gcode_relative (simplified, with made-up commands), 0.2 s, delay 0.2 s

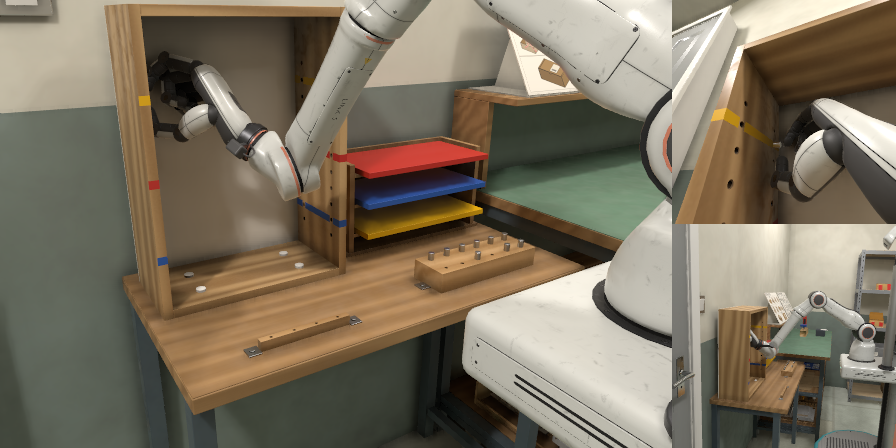R 815 339 345, 65 75 -12, 39 -19 90, 9, tips 24 45 154, 25 89 157, 9 61 102, -14 57 89, -31 56 80. Base. Camera -181 561 480, 80 -49 -35, -52 -85 0

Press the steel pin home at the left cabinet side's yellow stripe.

G91 G1 X-0.7 Y7.7 Z0.3 A0.0 B0.0 C0.0 S9.1
M100 (middle) -0.1 -0.5 0.9
M100 (ring) 0.0 -0.3 1.0
M100 (little) -0.2 -0.2 1.8
M100 (base) 0.0 -0.4 -0.1
